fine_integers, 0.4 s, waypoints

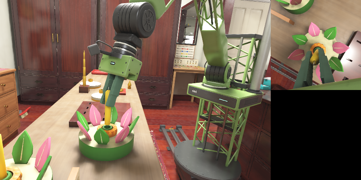R 986 249 914, 35 7 -93, 20 -98 0, 15. Base. Camera 1169 643 1077, -55 -79 -25, -83 56 7
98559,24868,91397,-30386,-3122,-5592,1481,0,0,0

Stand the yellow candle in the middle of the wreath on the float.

98545,24864,90747,-30382,-3123,-5592,1247,13,30,0
